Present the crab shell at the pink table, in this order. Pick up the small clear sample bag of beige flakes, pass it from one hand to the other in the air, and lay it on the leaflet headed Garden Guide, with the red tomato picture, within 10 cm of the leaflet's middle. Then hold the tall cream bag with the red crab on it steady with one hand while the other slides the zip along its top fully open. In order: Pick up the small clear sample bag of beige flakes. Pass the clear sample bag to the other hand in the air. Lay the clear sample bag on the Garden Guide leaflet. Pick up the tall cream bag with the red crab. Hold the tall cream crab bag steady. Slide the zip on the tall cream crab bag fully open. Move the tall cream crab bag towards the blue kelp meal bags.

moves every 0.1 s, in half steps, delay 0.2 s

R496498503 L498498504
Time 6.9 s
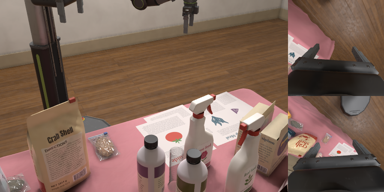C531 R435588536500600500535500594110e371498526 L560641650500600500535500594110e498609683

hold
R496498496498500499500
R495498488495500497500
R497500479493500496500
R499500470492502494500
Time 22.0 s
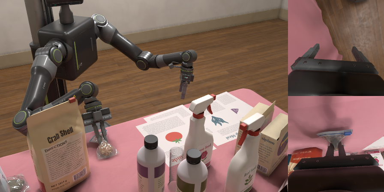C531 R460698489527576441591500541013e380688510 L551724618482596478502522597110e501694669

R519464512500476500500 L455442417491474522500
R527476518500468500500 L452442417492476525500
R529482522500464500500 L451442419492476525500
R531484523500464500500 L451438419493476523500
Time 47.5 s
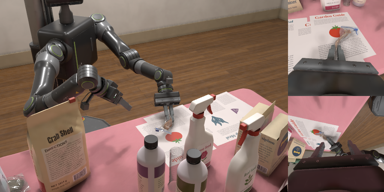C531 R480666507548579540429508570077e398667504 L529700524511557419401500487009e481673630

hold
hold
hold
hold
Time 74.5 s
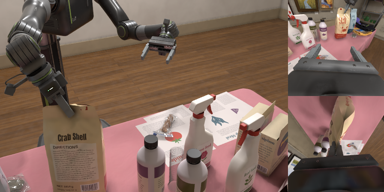C531 R449627435542591503458517589002e401592502 L512636545464526410407500537099e479638645

hold
hold
hold
hold
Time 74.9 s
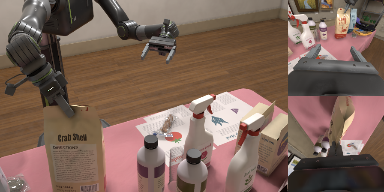C531 R449627435542591503458517589002e401592502 L512637545464526410407499537099e479638645

hold
hold
R502486528498496499500
R511484548498490499500
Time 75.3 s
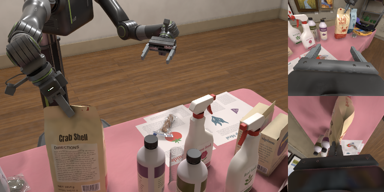C531 R449627435542591503458517589002e401592502 L512637545465526410407500537099e479638645

R518484563500486500500
R525484571501482498500
R533484582501480498500
R534482587499478497500
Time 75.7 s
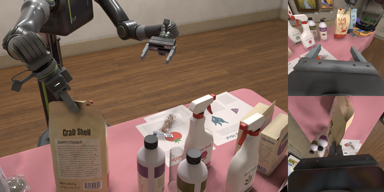C531 R452626442541591505453517586002e395597502 L511636545464526410407500537099e479638645

R533480589499476497500
R533480586499476497500
R535480585501478498500
R536480583501478498500
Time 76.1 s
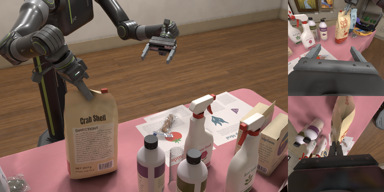C531 R460626459540591511439517578002e390602503 L512637545465526410407500537099e479638645

R537482582499478497500
R537484582499480497500
R536484583501482498500
R536484583501482498500
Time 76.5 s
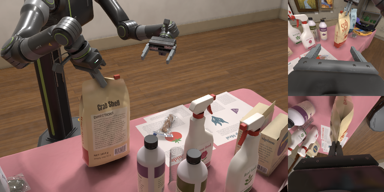C531 R469626477538591518428517567002e392607504 L512637545464526410407499537099e479638645

R539486583501480498500
R540486581501480498500
R537486577501482498500
R534486574501484498500
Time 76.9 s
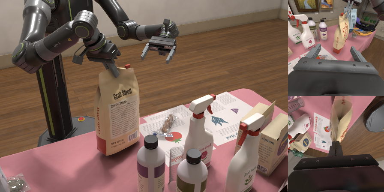C531 R477626492535591522420517558002e400613506 L512636545464526410407500537099e479638645

R528486564499486497500
R525486553499488497500
R516486539500490500500
R511486530
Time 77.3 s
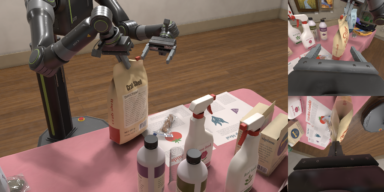C531 R486626508532591527413517547002e412619510 L512637545465526410407499537099e479638645

R504486518499496497500
R498486508499498497500
hold
hold
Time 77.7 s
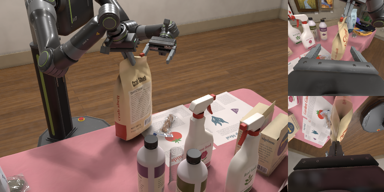C531 R491626516531591529410517541002e417621513 L512637545465526410407499537099e479638645

hold
hold
R495484506
R494484508
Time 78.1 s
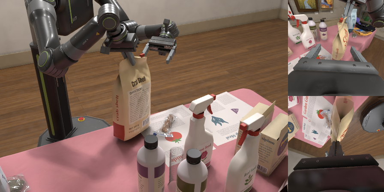C531 R490626515531591529410517541002e417621513 L512636545464526410407500537099e479638645

R495484506
hold
hold
hold
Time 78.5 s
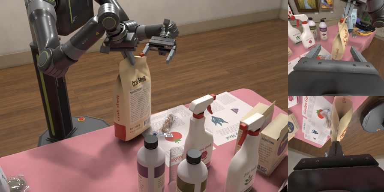C531 R490626516531591529410517541002e417621513 L512636545464526410407500537099e479638645

hold
hold
hold
hold
